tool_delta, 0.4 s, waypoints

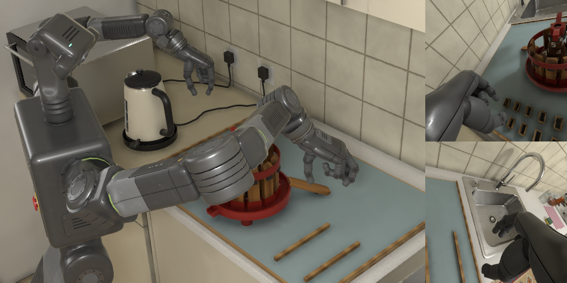R 194 917 1269, 0 100 0, 100 0 -7, 60, tips 15 9 124, 24 84 125, 6 84 125, -10 40 66, -21 39 59. L -96 951 1776, 0 98 -18, -100 1 6, 12, tips 15 -28 124, 15 -66 126, 6 -43 74, -10 -40 66, -22 -39 60. Base. Camera 1186, -4 53 84, 100 7 0

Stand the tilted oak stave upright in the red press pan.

R492511506501500500501t500500500i500501500m500500500r500500500l500500500 L509489501499499500499t500501500i500500500m500500500r500500500l501499499 B519444413
